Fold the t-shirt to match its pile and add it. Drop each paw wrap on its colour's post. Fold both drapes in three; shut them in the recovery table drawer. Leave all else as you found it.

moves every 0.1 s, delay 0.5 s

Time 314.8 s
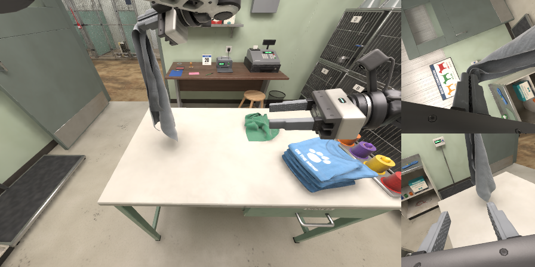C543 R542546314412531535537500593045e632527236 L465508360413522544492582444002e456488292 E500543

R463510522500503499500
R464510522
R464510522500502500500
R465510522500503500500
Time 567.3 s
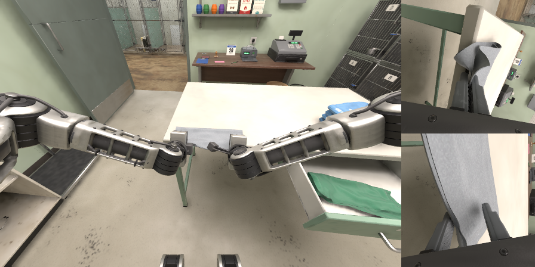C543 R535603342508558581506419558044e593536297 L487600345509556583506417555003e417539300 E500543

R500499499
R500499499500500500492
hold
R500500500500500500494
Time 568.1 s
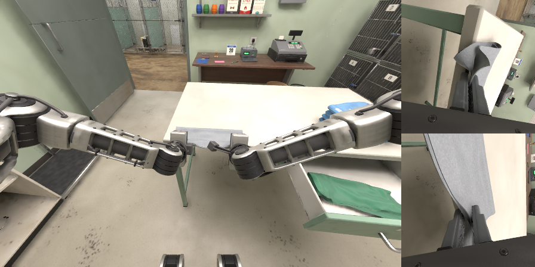C543 R535600341508558581506419558014e594534297 L487600345509556583506417555003e417539300 E500543

hold
R500500500500500500496
hold
R500501500499500500497
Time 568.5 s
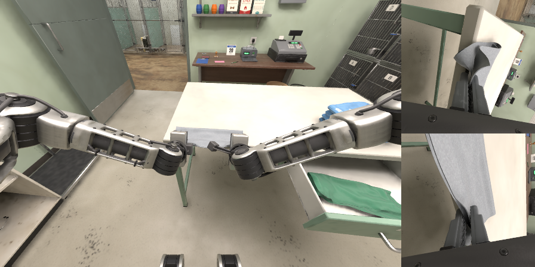C543 R535600341508558581506419558009e594534297 L487600345509556583506417555003e417539300 E500543

hold
hold
R500495500498500500500 L500494500498500500500
R500488500497500500500 L500488501496500500500
R499480501496500501500 L500481501495500500500
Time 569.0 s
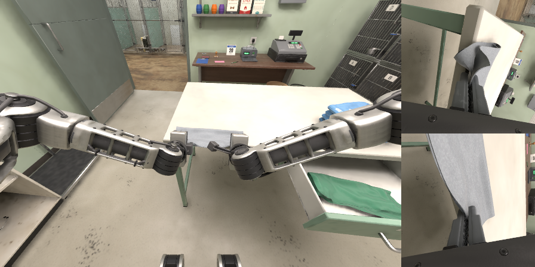C543 R535600341508558581506418557004e594534297 L487600345509556583506417555003e417539300 E500543

R500476500495500501500 L500476501494499501500
R500474500495500500500 L500474500493499501500
R500474500494500500500e504478495 L500474500492500501500e497476498
R500474499492500501500e505477494 L500474499491500501500e498475497
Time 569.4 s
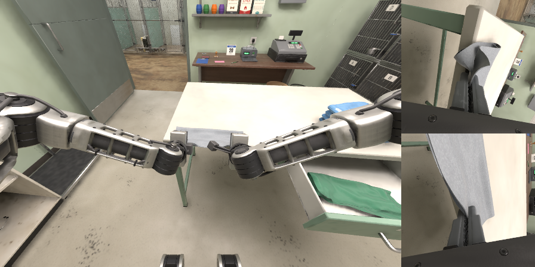C543 R535599341508559580506419559004e594533297 L487599345509556582506417556003e417538300 E500543

R500473497491500501500e506478493 L500474497490500501500e497477496
R500474495490500501500 L499474495490500501500e496478495
R500475494490500501500 L499474494490500501500
R499477492490501501500 L500476492490500501500
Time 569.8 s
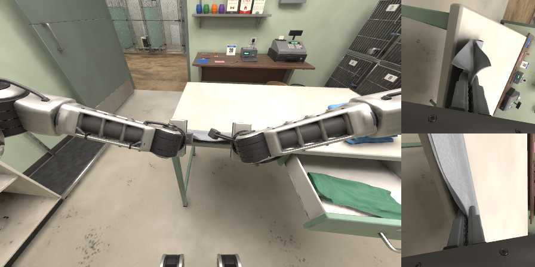C543 R534590341508564576506423564004e597527295 L487589346508564577506423563003e415530300 E500543

R499479490490500501500 L500479489491500501500
R499482486491500501500 L499482486492500501500
R499484482493500500500 L498484482493500501500
R499486477494500500500 L499487478493500500500
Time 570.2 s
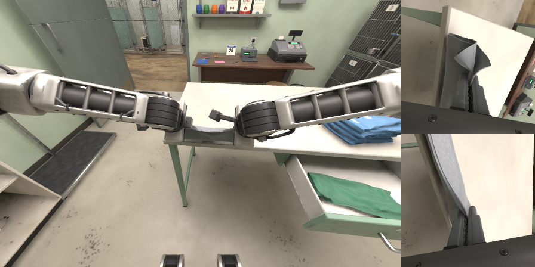C543 R534578339507574567507433573004e599517292 L487578344507574567508433574003e414520298 E500543

R499488475494500501500 L499488475494499500500
R499491479495500501500e501491495 L498492478495499501500
R499495484496500500500 L499495484497500501500
R499499491 L499498492498500500500
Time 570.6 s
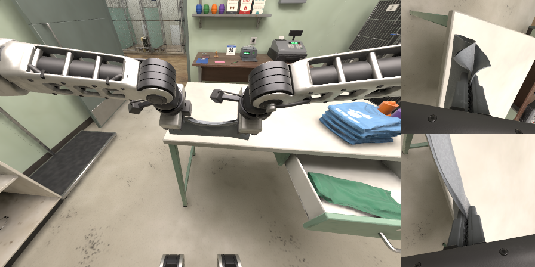C543 R534569335506583556509444582004e601512289 L487568340506582556509443582003e413514296 E500543

hold
R500500500
hold
hold
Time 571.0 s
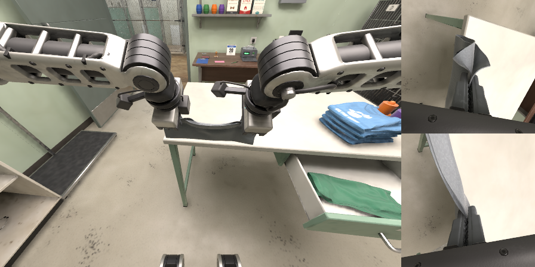C543 R534563325505587549509451587004e602508287 L486563330505587549509451587003e412510295 E500543

hold
hold
hold
hold
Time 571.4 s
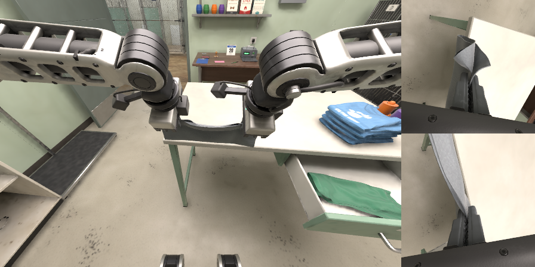C543 R533563323505588547509452587004e602507286 L486563328505588548509452587003e412510294 E500543

hold
hold
hold
hold
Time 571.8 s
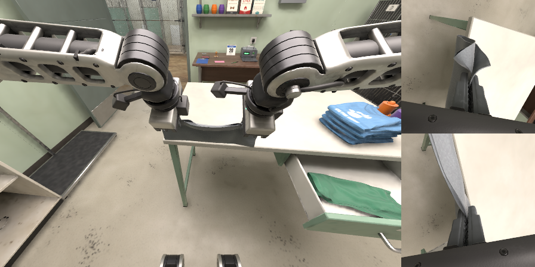C543 R533563323505588548509452587004e602507286 L486563328505588548509452587003e412510294 E500543

B500500498
B500500491
B501500481
L501500500 B501500470
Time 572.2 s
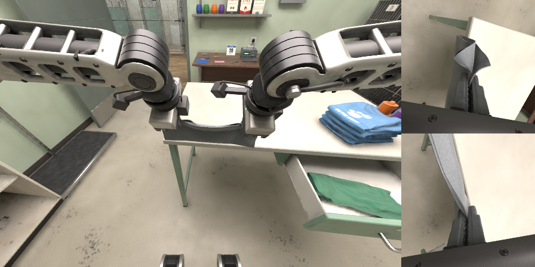C543 R533563323505588548509452587004e602507286 L486563328505588548509452587003e412510294 E500543

R501500500 B502500459
B502500450
R501500500 L501500500 B502500442
L501500500500501500500 B503500436
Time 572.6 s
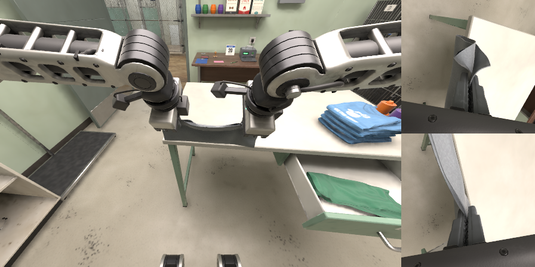C543 R533563323505588548509452587004e602507286 L486563328505588548509452587003e412510294 E500543

R501500500500501500500 B503500430
B503500426
B503499423
B503499421
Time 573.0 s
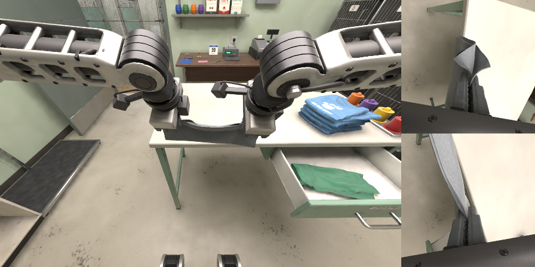C543 R534563323505588548509452587004e602507286 L486563328505588548509452587003e412510294 E500543

B503500421
B503500423
B503500427
B503500432
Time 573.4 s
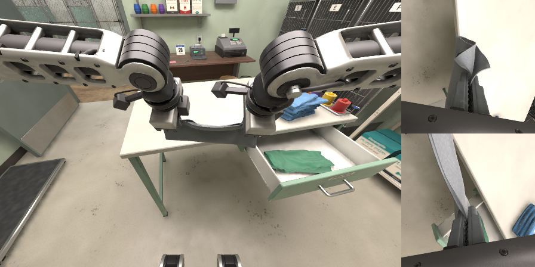C543 R534563323505588548509452587004e602507286 L486563328505588548509452587003e412510294 E500543

B502500438
B502500445
B502500453
R499500500 B502500463
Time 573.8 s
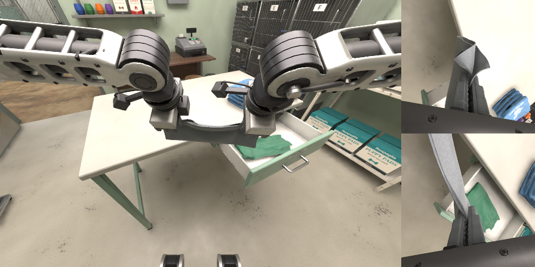C543 R534563323505588548509452587004e602507286 L486563328505588548509452587003e412510294 E500543

L499500500 B501500473
B501500484
R499500500 L499500499 B502500494
L499500500 B510500500
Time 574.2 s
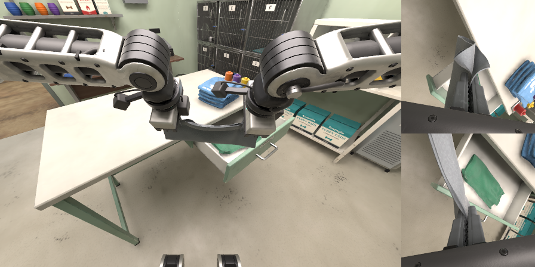C543 R534563323505588548509452587004e602507286 L486563328505588548509452587003e412510294 E500543

B524500501
B539500500
B550500500
B556500500
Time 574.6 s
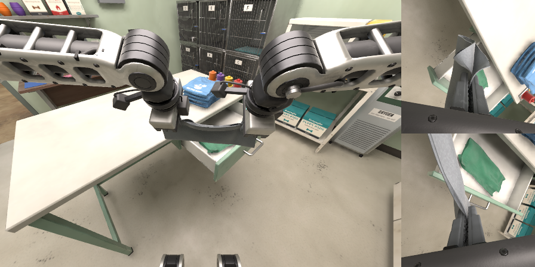C543 R534563323505588548509452587004e602507286 L486563328505588548509452587003e412510294 E500543

B555500500
B548500500
B536500500
B521500500
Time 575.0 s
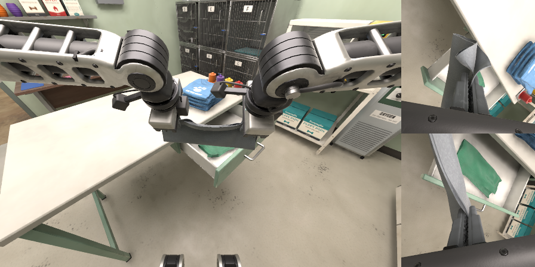C543 R533563323505588548509452587004e601507287 L486563328505588548509452587003e411510294 E500543

hold
hold
hold
hold
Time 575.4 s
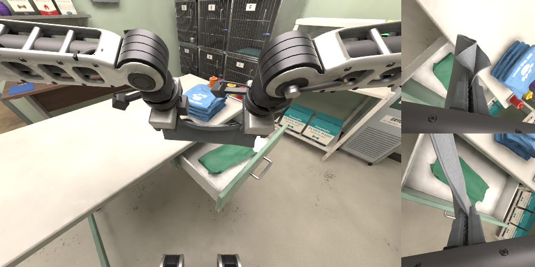C543 R533563323505588547509452587004e601507286 L486563328505588547509452587003e411510294 E500543

R500500501
hold
hold
hold
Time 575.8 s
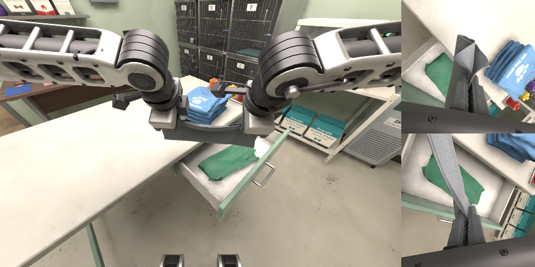C543 R533563323505588547509452587004e601507287 L486563328505588548509452587003e411510294 E500543

hold
hold
hold
hold
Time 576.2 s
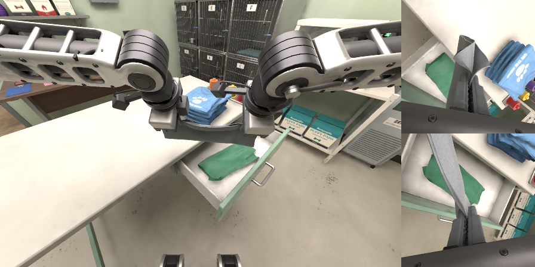C543 R533563323505588547509452587004e601507287 L486563328505588548509452587003e411510294 E500543

hold
hold
hold
hold
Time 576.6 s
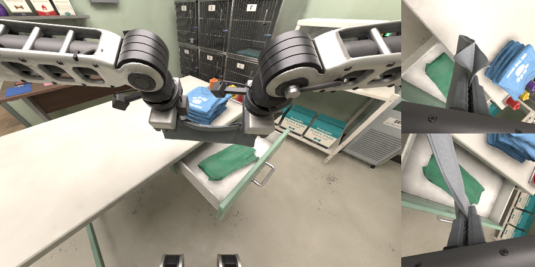C543 R533563323505588548509452587004e601507287 L486563328505588548509452587003e411510294 E500543

hold
hold
hold
hold
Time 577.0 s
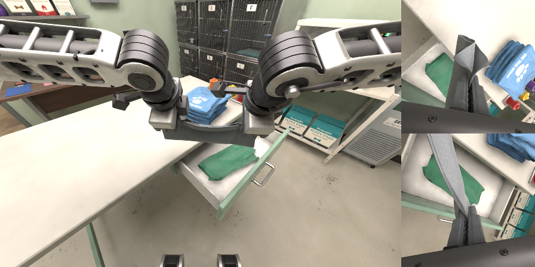C543 R533563323505588547509452587004e601507287 L486563328505588548509452587003e411510294 E500543

R503500505500497500500 L503500500500497500500
R506500511500494500500 L506500501500494500500
R510501517500491500500 L509501502500491500500
R511502521500489500500 L511502502500489500500
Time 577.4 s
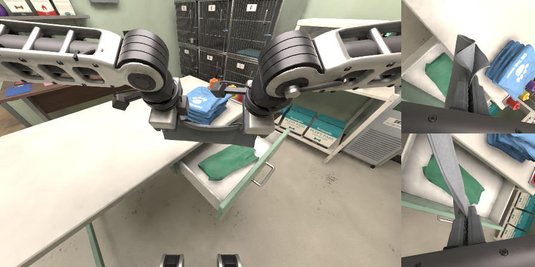C543 R533563323505588547509452587004e601507287 L486563328505588548509452587003e411510294 E500543

R511503523500488501500 L512503502500488501500
R511503524500487501500 L513503503500487500500
R511503524501487500500 L514503504500487500500
R511503524501488500500 L515504504500488500500
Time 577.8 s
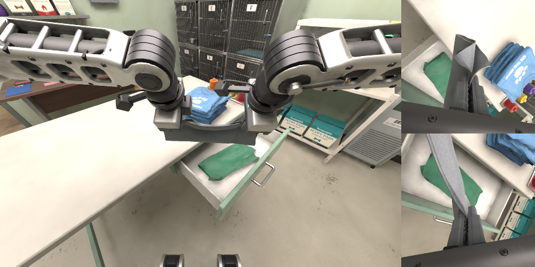C543 R535563326503588548504452588004e603508285 L488563328502588548504452588003e414509295 E500543

R511504524500488500500 L516505504501488500500
R511504525500487500500 L516505505501487500500
R512505527501487500500 L519505506500487500500
R513506528501487500500e502507500 L522506507500488500500
